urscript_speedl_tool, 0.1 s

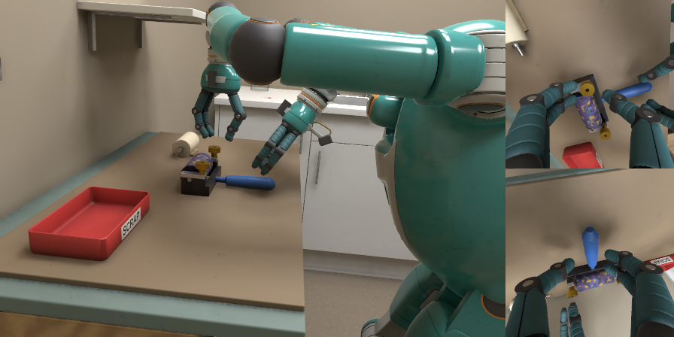R 39 247 863, -55 83 -12, -11 -21 -97, 43, tips 0 -31 145, 12 30 146, -12 30 146. L -62 201 931, 0 100 -1, 89 -1 -46, 37, tips 0 28 146, 12 -27 147, -12 -26 147. Base. Camera 309, 2 29 96, 100 -7 0

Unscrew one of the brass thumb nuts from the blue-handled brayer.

speedl(in_tool([0.013, 0.007, 0.067, 0.00, 0.00, 0.00]), a=5) # right
rq_move(182) # right
set_thumb([0.000, 0.040, -0.003]) # right
set_index([0.000, -0.027, -0.003]) # right
set_middle([0.000, -0.027, -0.003]) # right
speedl(in_tool([0.000, 0.000, 0.000, 0.00, 0.00, 0.00]), a=5) # left
rq_move(180) # left
set_thumb([0.000, 0.000, 0.000]) # left
set_index([0.000, 0.000, 0.000]) # left
set_middle([0.000, 0.000, 0.000]) # left
set_base([0.000, 0.000, 0.00])
